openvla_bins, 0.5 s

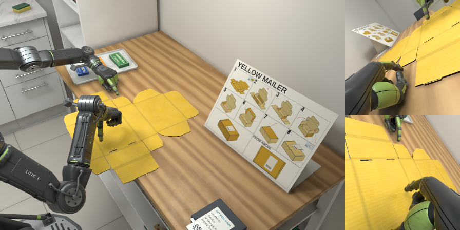R -249 58 1253, -1 79 62, 33 -58 75, 60, tips 18 -1 126, 16 106 124, 6 43 73, -10 40 64, -21 38 58. L -289 -108 1552, 32 87 37, -70 -5 72, 0, tips 33 -78 94, 29 -110 121, 5 -40 64, -10 -37 59, -22 -37 54. Base. Camera 1761, 0 -76 -65

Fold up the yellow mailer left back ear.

128 132 131 129 128 128 189 128 128 128 128 128 128 128 128 128 128 128 129 128 128 128 128 128 128 128 128 128 0 128 128 128 128 128 128 128 128 128 128 128 128 128 128 128 128 128 128
